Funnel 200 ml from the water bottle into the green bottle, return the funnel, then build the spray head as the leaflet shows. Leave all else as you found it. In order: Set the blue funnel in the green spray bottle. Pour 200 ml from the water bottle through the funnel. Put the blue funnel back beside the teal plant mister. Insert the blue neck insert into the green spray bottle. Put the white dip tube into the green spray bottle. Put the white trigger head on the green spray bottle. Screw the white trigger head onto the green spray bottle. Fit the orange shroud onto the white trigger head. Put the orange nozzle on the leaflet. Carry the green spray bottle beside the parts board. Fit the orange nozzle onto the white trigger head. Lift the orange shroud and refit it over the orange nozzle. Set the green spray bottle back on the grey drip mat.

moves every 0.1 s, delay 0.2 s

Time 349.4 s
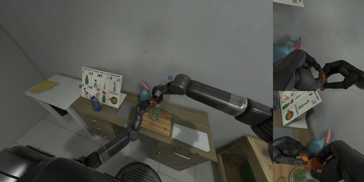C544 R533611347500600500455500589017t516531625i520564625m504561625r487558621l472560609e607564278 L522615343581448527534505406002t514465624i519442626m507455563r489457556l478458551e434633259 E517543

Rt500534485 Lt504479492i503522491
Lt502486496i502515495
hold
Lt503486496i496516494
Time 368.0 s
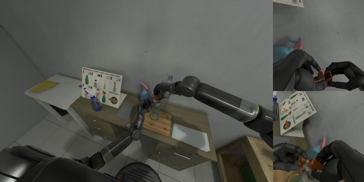C544 R535607349488599511451485586017t515530625i520563625m503561624r487559621l472560609e613568272 L524615345580449530538505408013t515473624i515433626m507457574r490460566l479461560e439634259 E517543

R499500500
R498500500
hold
Rt501536483r501497499
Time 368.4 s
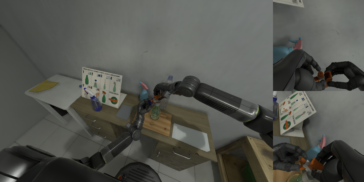C544 R534607349488599511451485586017t515530625i520563625m503561624r487559621l472560609e613568272 L524615345580449530538505408013t515473624i515433626m507457574r490460566l479461560e439634259 E517543

hold
hold
R499499500499500499500
R499499501495499499500
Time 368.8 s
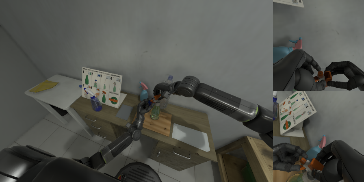C544 R534607349488599511451485586017t514531624i520563625m503561625r487560621l472560609e612568273 L524615345580449530538505408013t515473624i515433626m507457574r490460566l479461560e439634259 E517543

R499499502491498499500
R499499503490498498500
R499499503490499497500
R498500503490500496500
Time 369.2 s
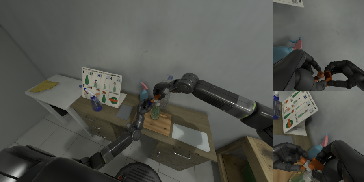C544 R534607349490599500449494586017t514531624i520563625m503562625r487560621l472560609e610566276 L524615345580449530538505408013t515473624i515433626m507457574r490460566l479461560e439634259 E517543

R498500502492500497500
R499501501496500498500
R500502499
R500502498
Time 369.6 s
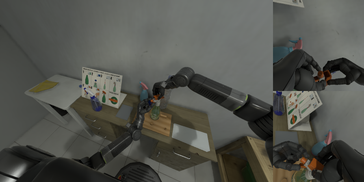C544 R534608350494599489449506586017t514531624i520563625m503562625r487560621l472560609e606564279 L524615345580449530538504408013t515473624i515433626m507457574r490460566l479461560e439634258 E517543

R499502497
R498501497
R498501497
R498501498
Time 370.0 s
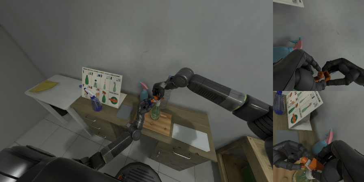C544 R533609349494599490449506586017t514531624i520563625m503562625r487560621l472560609e606564279 L524615345580449530538505408013t515473624i515433626m507457574r490460566l479461560e439634259 E517543

hold
hold
R499499499
hold
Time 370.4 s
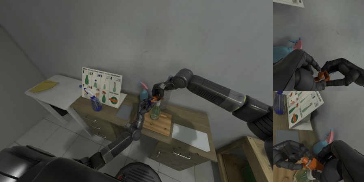C544 R533609349494599490449506586017t514531624i520563625m503562625r487560621l472560609e606565279 L524615345580449530538505408013t515473624i515433626m507457574r490460566l479461560e439634259 E517543

hold
hold
R500499498501500498500
R500500497502501497500
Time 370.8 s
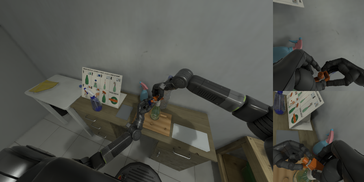C544 R533609349494599490449506586017t514531624i520563625m503562625r487560621l472560609e606565279 L524615345580449530538505408013t515473624i515433626m507457574r490460566l479461560e439634259 E517543

R499501498502501497500
R499502499
R499503499
R500504499
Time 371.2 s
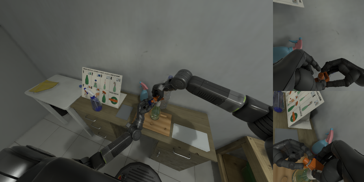C544 R533610348497600492450506586017t514531624i520563625m503562625r487560621l472560609e606564279 L524615345580449530538505408013t515473624i515433626m507457574r490460566l479461560e439634259 E517543

R500504499
R500504499
R500505499
R500506499
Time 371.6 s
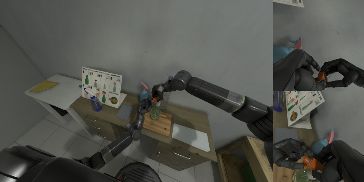C544 R533611348497600492450505586017t514531624i520563625m503561624r487560621l472560609e606565279 L524615345580449530538505408013t515473624i515433626m507457574r490460566l479461560e439634259 E517543

R500508499
R500509499
R500511499m501491497r500498500
R501512500
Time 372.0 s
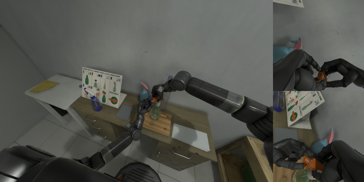C544 R533611349497600493450505586017t514530624i520563625m503561624r488560621l472560609e606565280 L524615345580449530538505408013t515473624i515433626m507457574r490460566l479461560e439634259 E517543

R501513499
R501515499t505537482i500481493r501496499e499504500
R501516499e499504500
R501517500e499505500
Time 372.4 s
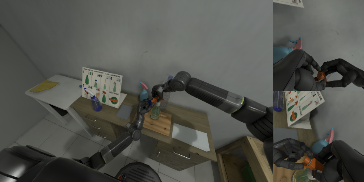C544 R533612349497600493450504586016t515531624i520563625m504561624r487560621l472560609e606566280 L524615345580449530538505408013t515473624i515433626m507457574r490460566l479461560e439634259 E517543

R500500502500500500500
R501500500499500499500
hold
Rt504536483r500495498
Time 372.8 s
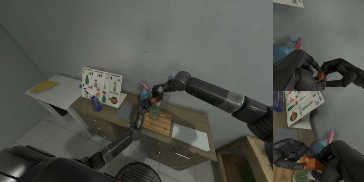C544 R533611349497600494450504586017t515531624i519563625m504562625r488560622l472560609e606564280 L524615345580449530538505408013t515473624i515433626m507457574r490460566l479461560e439634259 E517543

hold
hold
R500501499499501500500
R500499499
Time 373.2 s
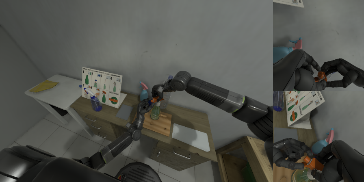C544 R533611349497600493450505586017t515531624i519563625m504562625r487559622l472560609e606564280 L524615345580449530538505408013t515473624i515433626m507457574r490460566l479461560e439634259 E517543

R500499499499500500500
hold
hold
L499499500t500498500i500504500
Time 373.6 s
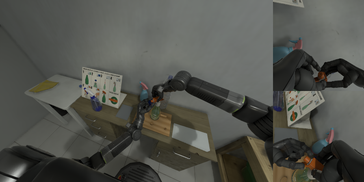C544 R533611348497600492450505586017t516531624i519563625m504562625r487559621l472560609e606564279 L524615345580449530538505408013t515473624i515433626m507457574r490460566l479461560e439634258 E517543

L499500501t500496500i500506500
Lt500496500i500506500
Lt500496500i501506500
Lt500497500i501506500
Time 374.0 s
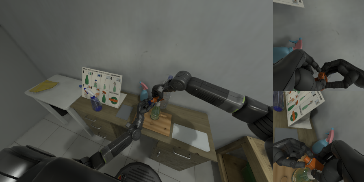C544 R533611348497600492450505586017t516531624i519563625m504562625r487559621l472560609e606564279 L524615345580449530538505408008t515470624i515438626m507456574r490460566l479461560e439634259 E517543

Lt500496500i501506500
Lt500497499i500505498
Lt501492497i501509496m500500497r500500498l500500498
Lt501488496i502513495r500500497
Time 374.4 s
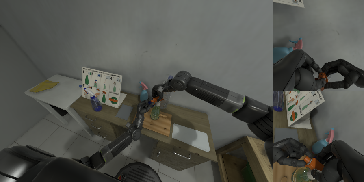C544 R533611348497600492450505586017t516531624i519563625m504562625r487559621l472560609e606564279 L524615345580449530538505408005t515469625i516442626m506456574r490460566l479461560e439634259 E517543

Lm500500497l501500497
Lt501488497m500500497r500500497
L499499499m500500497r500500497l501499497
R501499500 L498499498m500500497
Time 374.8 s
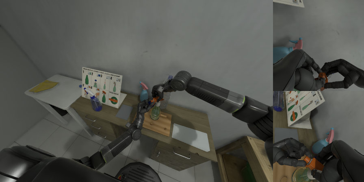C544 R533611348497600492450505586017t516531624i519563625m504562625r487559621l472560609e606564279 L524615345580449530538505408003t515468624i516442626m507456571r491460563l479461557e439634259 E517543

Li502513495m500500497r499500497l500500498
R502499500t502536483m501490496 L498499498m500500497l500500498
Lt502488496m500500497r500499497l500500498
L498499499
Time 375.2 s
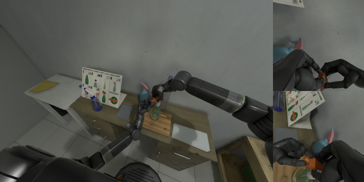C544 R533611348497600492450505586017t516531624i519563625m504561625r487559621l472560609e606564279 L524615345580449530538505408003t514468624i516442626m507456567r490460559l479460554e439634259 E517543

Lm500500497r500499498l500499498
hold
hold
R501499500 L499499499t501494498i501506498
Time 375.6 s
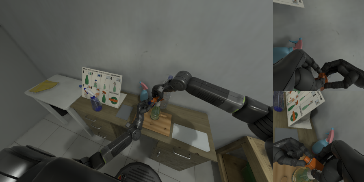C544 R533611348497600492450505586017t516531624i519563625m504561625r487559621l472560609e606564279 L524615345580449530538505408003t514468624i516442626m507456564r490459557l479459552e438634259 E517543

R500499500 Lt500500501i500501500m500500501r500500501l500501501
L500499499t500501500i500499500
Lt500501500i500499500
R500499499 Lt500502499i500498499
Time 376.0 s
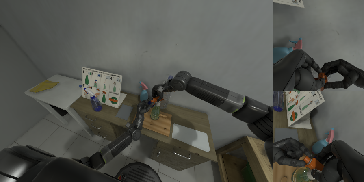C544 R533611348497600492450505586017t516531624i519563625m504561625r487559621l472560609e606564279 L524615345580449530538505408006t514469625i516441626m507456564r490459557l478460552e439634259 E517543

L498499499t500503500
L490499496t500508500i499490499m500500502r500500502l501500502
R499498499 L481499493t501511500i499487500m500503504r500500504l500500503
R499491499 L470499489t501507500m500501507r500501503
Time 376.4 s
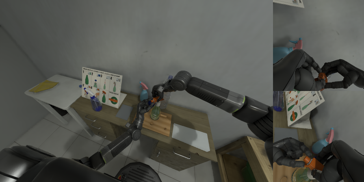C544 R533611348497600492450505586017t515531624i519563625m504562625r487559621l472560609e606564279 L522615344580449530538505408011t514473624i515437625m507456565r490459558l478460553e437634258 E517543

R496483499 L462497487m499500506r500500502
R484479497 L456496487m499499505r500500502l500500502
R470482495500501500500 L454495487r500500502
R458489495 L453494488r500500502
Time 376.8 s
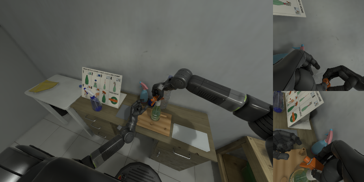C544 R531607348497600492450505586017t516531624i519564625m504562625r487559621l472560609e605562280 L508614340580449531538504408023t515480624i515426625m506457572r490459562l478460556e424631253 E517543

R452494496500501499500 L453494488m500499501r500500502l501500502
R449498499500501499500 L452494489r500500502
R450499502e461496520 L453494489r500500502
R451500507500501500500e458496518 L456494489l500500501
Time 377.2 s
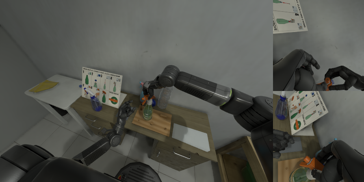C544 R513604347498600492451506587017t516531624i519564625m504562625r487559621l472560609e593561288 L489612335580449531538504408023t515480624i515426625m506457574r490460564l479460558e407624247 E517543

R453499511501502500500e454497517 L460494489
R454500515e453498514 L466495491l500501501
R456502517e452499511 L472496492
R457502518500501501500e449498509 L478496494
